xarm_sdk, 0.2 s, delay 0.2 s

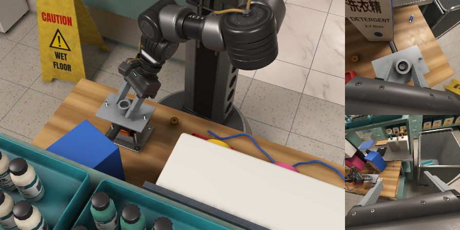R 443 -373 428, 74 34 -58, 42 -91 -1, 110. L 520 55 125, 51 -23 -83, -42 -91 -1, 48. Camera 1029 536 972, -51 -33 -79, -54 84 -1
right.set_servo_cartesian([442.6, -372.7, 428.1, -179.2, -54.4, 24.0])
right.set_gripper_position(850)
left.set_servo_cartesian([520.0, 55.1, 124.8, -179.3, -34.3, -25.4])
left.set_gripper_position(374)

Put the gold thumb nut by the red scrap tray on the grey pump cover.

right.set_servo_cartesian([442.7, -372.6, 428.1, -179.2, -54.4, 23.8])
left.set_servo_cartesian([520.3, 54.6, 136.5, -179.4, -34.3, -25.3])
left.set_gripper_position(430)
